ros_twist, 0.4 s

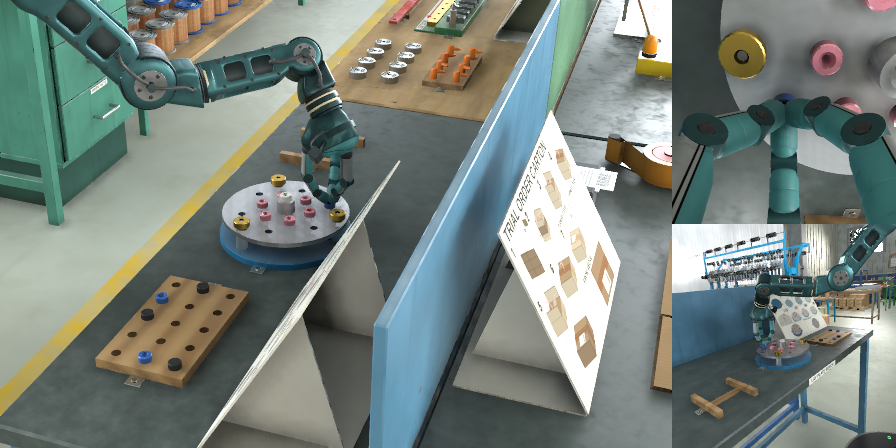R 579 -119 77, 1 0 -100, -32 95 -1, 0, tips 0 -7 153, 7 4 153, -7 4 153. Base. Camera -131 -1537 940, 39 77 -50, 89 -45 1

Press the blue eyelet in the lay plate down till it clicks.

twist: {linear: {x: -0.010, y: 0.002, z: -0.031}, angular: {x: 0.00, y: 0.00, z: 0.00}}
gripper: {position: 0.006}
thumb: {thumb_x: 0.000, thumb_y: 0.021, thumb_z: -0.014}
index: {index_x: -0.026, index_y: -0.016, index_z: -0.020}
middle: {middle_x: 0.024, middle_y: -0.014, middle_z: -0.020}
cmd_vel: {linear: {x: 0.000, y: 0.000}, angular: {z: 0.000}}
